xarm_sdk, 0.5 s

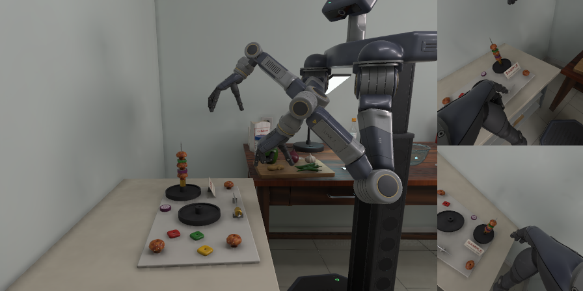R 482 -107 332, 0 0 -100, 100 0 0, 96, tips 15 -12 123, 21 106 124, 4 106 125, -13 107 122, -28 104 102. L 359 124 168, -23 -26 -94, -90 43 10, 72, tips 15 12 123, 15 -105 124, 6 -44 75, -10 -40 66, -21 -39 60. Base. Camera 633 1039 441, -10 -97 -22, -99 11 -2
right.set_servo_cartesian([481.6, -107.2, 332.1, -179.8, 0.1, 90.0])
right.set_gripper_position(850)
right.move_thumb(14.9, -12.0, 123.1)
right.move_index(21.1, 105.7, 124.2)
right.move_middle(3.9, 106.3, 125.3)
right.move_ring(-12.6, 106.7, 121.6)
right.move_little(-28.2, 104.4, 102.2)
left.set_servo_cartesian([359.4, 124.1, 168.5, 173.7, -19.6, -113.2])
left.set_gripper_position(636)
left.move_thumb(15.1, 12.3, 123.0)
left.move_index(15.2, -105.4, 123.7)
left.move_middle(6.3, -43.5, 74.8)
left.move_ring(-9.5, -40.2, 66.5)
left.move_little(-21.5, -38.5, 60.1)
base.move(0.0, 0.0, 0.0)

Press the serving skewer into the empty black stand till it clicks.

right.set_servo_cartesian([481.7, -107.1, 332.4, -179.8, 0.1, 90.0])
left.set_servo_cartesian([351.8, 158.3, 145.3, 168.7, -13.0, -112.1])
left.move_thumb(15.0, 12.0, 123.1)
left.move_index(15.9, -105.7, 124.2)
left.move_middle(6.3, -43.5, 74.6)
left.move_ring(-10.4, -40.4, 66.1)
left.move_little(-20.9, -38.5, 60.6)
